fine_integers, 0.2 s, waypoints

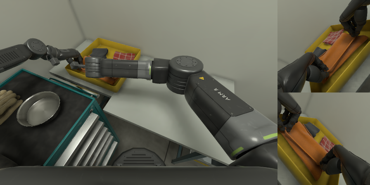R 516 158 49, 14 -2 -99, 98 -13 14, 0, tips 13 40 124, 19 49 125, 3 49 126, -13 47 122, -28 49 109. L 581 340 48, 11 -9 -99, -76 63 -14, 0, tips 17 -37 125, 23 -51 126, 4 -48 126, -12 -47 122, -27 -49 109. Base. Head 0 55. Camera 73 4 532, 56 0 -83, 0 -100 0
51644,15756,4929,22854,19956,1417,0,1282,4019,12437,1899,4867,12490,320,4855,12572,-1259,4681,12181,-2756,4912,10900,58134,33973,4788,-13037,27882,-2014,0,1695,-3689,12526,2333,-5122,12598,426,-4781,12594,-1242,-4710,12188,-2722,-4887,10946,0,0,0,11,9603

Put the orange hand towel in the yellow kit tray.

52247,15467,6834,22765,19887,1434,0,1749,6240,11459,1966,3602,11959,455,4207,12250,-1258,4750,12179,-2711,4916,10873,58721,33691,6651,-13009,27816,-2166,0,1758,-6237,11481,1908,-3478,11909,482,-4073,12219,-1241,-4779,12186,-2708,-4937,10944,-14,-1,2,14,9594
